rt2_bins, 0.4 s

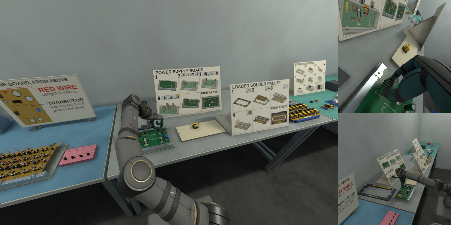R 516 72 62, 0 -1 -100, -1 -100 1, 14, tips 14 21 105, 13 57 106, 5 38 54. Base. Camera 24 137 528, 78 -21 -60, -26 -97 0

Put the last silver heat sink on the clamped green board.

0 127 128 127 128 128 128 255 128 128 128 128 128 128 128 128 128 128 128 128
